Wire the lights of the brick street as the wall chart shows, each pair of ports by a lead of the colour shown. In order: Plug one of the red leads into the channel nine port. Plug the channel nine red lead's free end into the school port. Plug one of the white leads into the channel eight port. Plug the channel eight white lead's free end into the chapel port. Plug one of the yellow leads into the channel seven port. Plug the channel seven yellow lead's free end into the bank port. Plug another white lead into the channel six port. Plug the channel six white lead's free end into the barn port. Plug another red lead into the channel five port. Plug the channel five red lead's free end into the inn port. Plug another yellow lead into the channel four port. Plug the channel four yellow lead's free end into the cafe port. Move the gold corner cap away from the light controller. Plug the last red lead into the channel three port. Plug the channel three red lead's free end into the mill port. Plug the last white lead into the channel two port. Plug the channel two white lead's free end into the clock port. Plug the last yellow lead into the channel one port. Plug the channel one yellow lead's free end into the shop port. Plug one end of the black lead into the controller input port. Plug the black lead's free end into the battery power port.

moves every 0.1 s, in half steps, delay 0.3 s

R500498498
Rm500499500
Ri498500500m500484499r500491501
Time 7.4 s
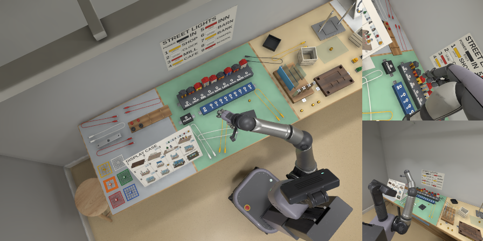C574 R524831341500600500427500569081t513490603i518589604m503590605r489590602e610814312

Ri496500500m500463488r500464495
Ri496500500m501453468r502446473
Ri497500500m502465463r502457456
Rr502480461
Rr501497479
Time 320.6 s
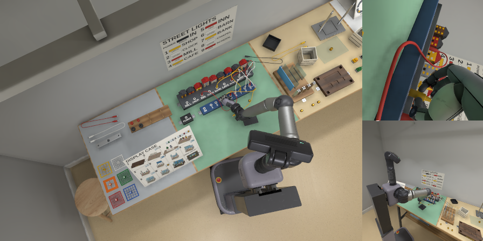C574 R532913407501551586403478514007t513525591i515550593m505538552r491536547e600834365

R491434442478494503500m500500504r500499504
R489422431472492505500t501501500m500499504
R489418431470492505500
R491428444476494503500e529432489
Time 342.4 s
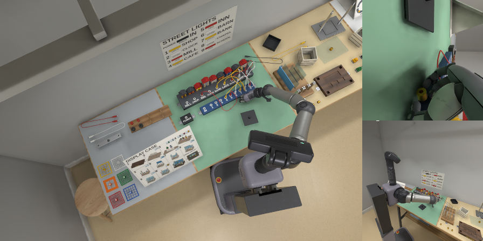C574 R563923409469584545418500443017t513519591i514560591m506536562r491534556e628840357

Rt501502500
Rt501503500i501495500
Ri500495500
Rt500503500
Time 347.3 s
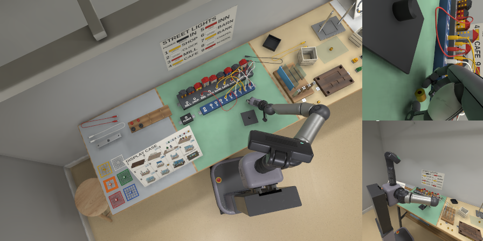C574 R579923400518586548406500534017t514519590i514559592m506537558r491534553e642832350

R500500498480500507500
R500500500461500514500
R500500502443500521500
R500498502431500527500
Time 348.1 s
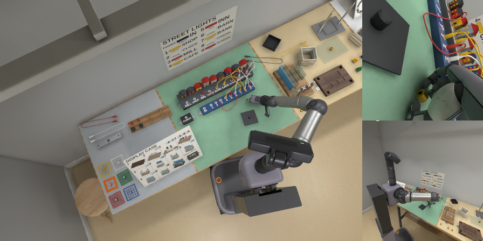C574 R579924399508597522406500534017t514519590i514559591m505537562r491533555e636824354

R502500502425500527500
R500500498439500521500m500500501
R498500496455500516500
R498500494474500509500
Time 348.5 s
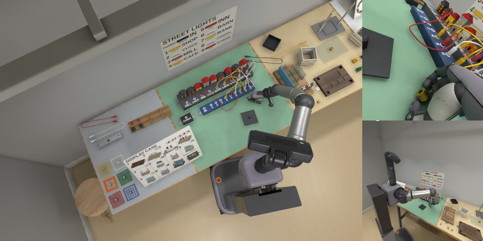C574 R579924399489596473406499534017t514519590i514560592m505537562r491533555e622823361

hold
hold
hold
hold
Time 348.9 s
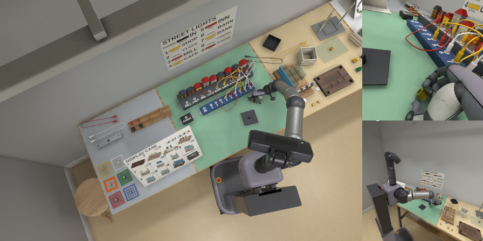C574 R579923398482585450406500534017t514519590i514560592m505537563r491533555e615835363

hold
hold
R500500500i500500499
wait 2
R498500498
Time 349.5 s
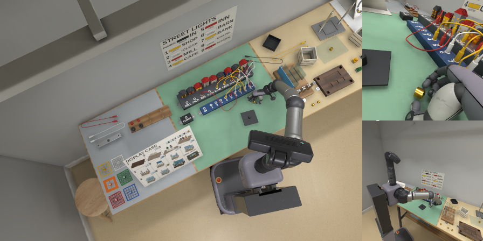C574 R579924398482584449406500534017t514519590i514560592m505537563r491533555e614836363

R498500498i500500501
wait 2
R498500496500498502500t500501500
R498502494
R496502490
R496502490t500504500i500496500
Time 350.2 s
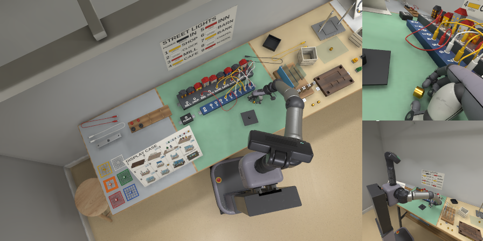C574 R579924398482584449406500534017t514519590i514560591m505537563r491533555e614836363

Rt500505500i500495500
R498502494
Ri501495500
Ri501495500
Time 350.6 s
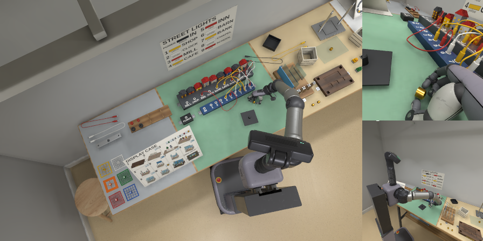C574 R579924397481584449406499534014t514521590i514558591m505537563r491533555e614836363

Rt500502500
Rt500503500i500495500
Rt500504500i500495500
Ri500499500
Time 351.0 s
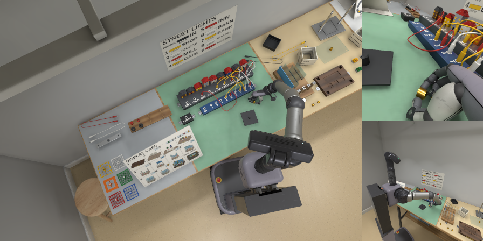C574 R579924397481584449406500534008t515524590i515552591m505537563r491533555e615836363

Rt500502499i501498498m500500499
Rt500505498i501494497m500500497r500500498
Rt500508496i501491495
Rm500500497r500500497
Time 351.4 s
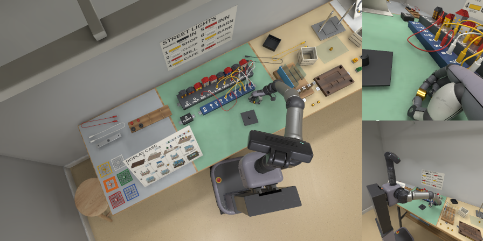C574 R579924397481584449406499534005t515526590i515550592m505537563r491533555e614836363

Rt500509496i501491496m500500497
Ri502491496r500500498
R498494498m500500497r500500498
R498486498r500500498
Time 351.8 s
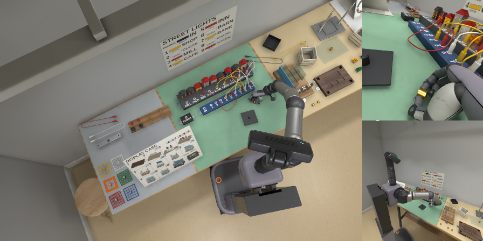C574 R579924397481584449406500534004t515527589i515549591m505537559r491534553e615836362

R496474498508498496500t501507498i501493497m500500498r500500498
R496466500518494495500t501504499i500495498m500500498r500501498
R492470500537490488500t501503499i500496498m500500498
R490476500553484484500m500501498r500501498
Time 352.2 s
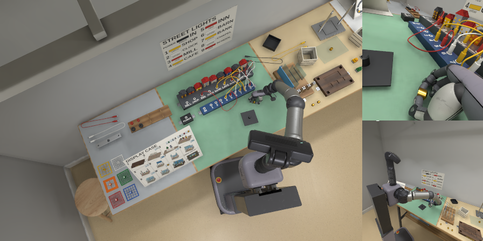C574 R579923397481584449406500534004t514527589i517549591m505537556r491534550e615835363

R486482499565480481500r500501499
R486484499573478479500r500501499
R484488499577478482500
R484490499579478484500
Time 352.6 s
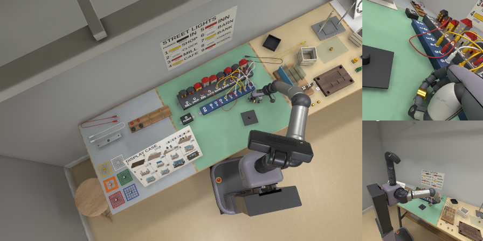C574 R578919398490594467404499528005t515526590i516549592m505537554r491535548e618825362

R484494499579476488500
R484498501581476490500
R484502501580478492500i500495497
R486504501582478496500t501505499i500494497
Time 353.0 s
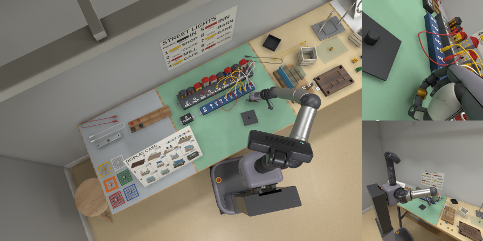C574 R576918399500600509401499515005t515526590i516549592m505538553r491535548e626816359

R490504504580480498500t501506498i501493496r500501499
R496504506576482500500t501507497e562624421
R500502506564486501500t501508497i502492496
R502502504548490502500t501509496i502491495
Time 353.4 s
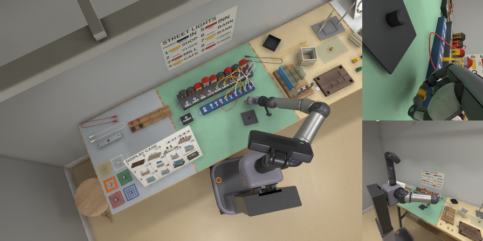C574 R573919400499585552400499500005t515526590i515549592m505538553r491536548e640827351

R500502500528494501500i501491495e511544468
Rt501510496
Rt501507498i500493497m500500499
Rt501504499i501496498
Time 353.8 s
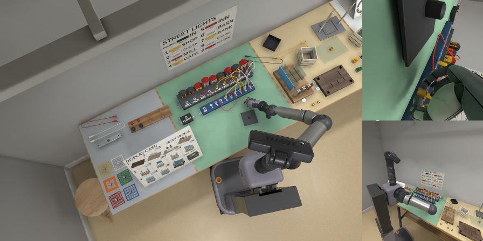C574 R572918402493565576400499492004t515526590i517548591m505538553r491536547e649845340

hold
Rm500500501r500500501
R498502498t500505498
R498506498
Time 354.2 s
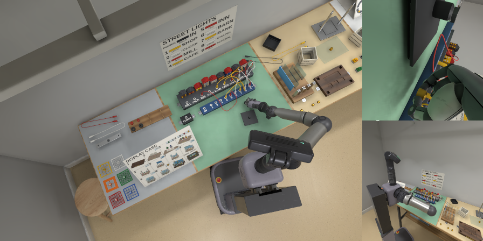C574 R572918402492560580400499491005t516526590i515549592m505538552r491536547e649847338

R496514498
R494520498
R494520498
R496516500
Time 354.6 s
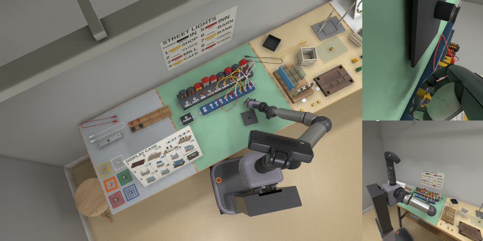C574 R572919402492560579400499491005t516526590i515549592m505538553r491536548e649847338

Rt500502499i500497499
R498504500t501500500i500499500
Rt500498500i500501500
Rt500497500i500503499
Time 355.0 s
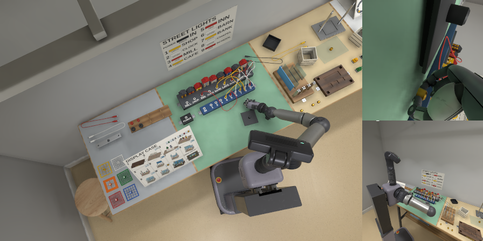C574 R571922402492560579400499491005t516526590i515549592m505538553r491536548e648850338

Rt500495501i500504499
Rt500492501i499510499m500499502r500499502
Rt500491502i499511500m500499505r500498505
Rt500492501i499507500m500500505r500498506
